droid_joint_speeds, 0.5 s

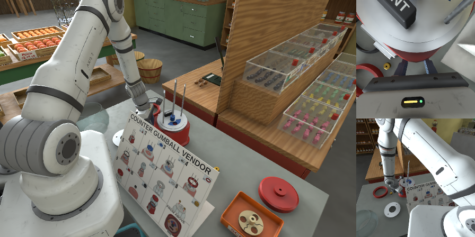R joints -54 53 112 -51 22 135, 392 354 78, 24 -15 -96, -53 -85 0, 44. Torso joints 599. Base. Camera 191 -361 722, 34 70 -63, 91 -42 2

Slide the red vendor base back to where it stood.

[-0.05, -0.17, 0.04, 0.27, 0.11, -0.21, 0.69, 0.000, 0.000, 0.000, 0.000]
